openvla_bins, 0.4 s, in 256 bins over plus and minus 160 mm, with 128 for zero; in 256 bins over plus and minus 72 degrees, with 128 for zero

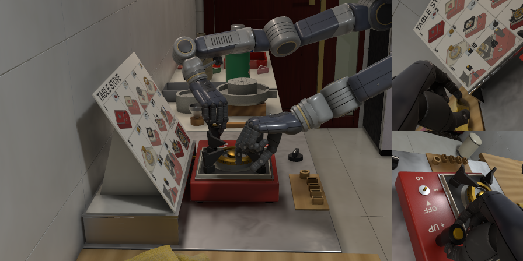R 57 -8 1482, 5 94 33, 61 23 -76, 15, tips 15 25 124, 15 67 125, 7 43 71, -10 40 64, -21 40 58. L 109 68 1115, -42 90 14, 91 42 3, 9, tips 15 -30 125, 15 -64 126, 7 -44 74, -10 -40 66, -22 -39 59. Base. Camera 605, -3 -94 -34

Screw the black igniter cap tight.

127 129 128 129 149 136 0 127 129 128 128 127 128 128 128 124 128 128 125 128 128 126 128 128 128 128 128 128 25 128 128 128 128 128 128 128 128 128 128 128 128 128 128 128 128 128 128
